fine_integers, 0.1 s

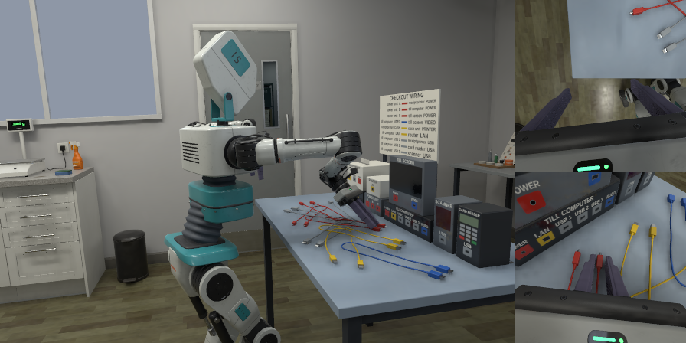R 508 -338 26, 24 -67 -70, -94 -33 -1, 21. L 388 315 147, 10 -2 -99, -21 -98 0, 128. Base. Camera -503 -1241 444, 49 86 -15, 86 -50 -5
50849,-33848,2627,20816,-14770,8758,2085,38754,31476,14718,31085,-3254,1625,12800,0,0,0

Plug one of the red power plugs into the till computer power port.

50923,-34005,2124,20834,-14768,8794,2085,38749,31470,14726,31087,-3256,1631,12800,0,4,2
